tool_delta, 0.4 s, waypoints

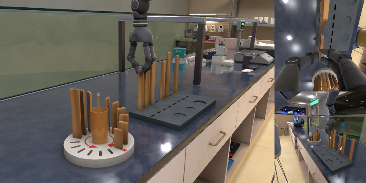R 19 211 1068, 3 100 -3, 81 -4 -59, 4, tips 0 -16 175, 15 10 178, -15 11 176. Base. Camera 423, 0 28 96, 100 -2 0

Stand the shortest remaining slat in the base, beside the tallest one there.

R499501477499500500496t500516493i500484493m500490496 B500500500
